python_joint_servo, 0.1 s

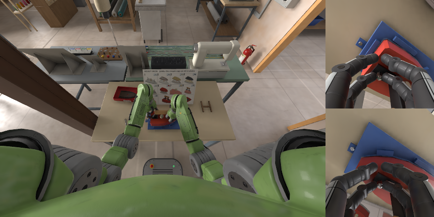R joints -18 -17 40 84 137 126 30, 442 -71 89, 9 6 -99, -56 83 0, 4, tips 18 -10 146, 18 10 146, -18 12 146, -18 -12 147. L joints -13 -4 41 66 133 138 -93, 470 84 89, -10 -7 -99, 57 -82 0, 3, tips 18 9 146, 18 -10 146, -18 -12 147, -18 12 146. Torso joints 847. Base. Head 0 60. Camera 99 0 827, 50 0 -87, 0 -100 0
right.servo_j([-0.317, -0.290, 0.706, 1.458, 2.395, 2.205, 0.516])
right.gripper.move(0.004)
right.move_thumb(0.018, -0.010, 0.146)
right.move_index(0.018, 0.010, 0.146)
right.move_middle(-0.018, 0.012, 0.146)
right.move_ring(-0.018, -0.012, 0.147)
left.servo_j([-0.232, -0.065, 0.714, 1.156, 2.314, 2.412, -1.627])
left.gripper.move(0.003)
left.move_thumb(0.018, 0.009, 0.146)
left.move_index(0.018, -0.010, 0.146)
left.move_middle(-0.018, -0.012, 0.147)
left.move_ring(-0.018, 0.012, 0.146)
torso.move(0.847)
base.move(0.000, 0.000, 0.000)
head.move(0.001, 1.049)

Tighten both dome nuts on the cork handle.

right.servo_j([-0.300, -0.291, 0.727, 1.435, 2.407, 2.212, 0.364])
right.gripper.move(0.016)
right.move_thumb(0.018, -0.016, 0.146)
right.move_index(0.018, 0.016, 0.146)
right.move_middle(-0.018, 0.016, 0.146)
right.move_ring(-0.018, -0.016, 0.147)
left.servo_j([-0.224, -0.077, 0.700, 1.196, 2.320, 2.418, -1.505])
left.gripper.move(0.016)
left.move_thumb(0.018, 0.016, 0.146)
left.move_index(0.018, -0.015, 0.147)
left.move_middle(-0.018, -0.015, 0.147)
left.move_ring(-0.018, 0.015, 0.146)
head.move(0.001, 1.047)
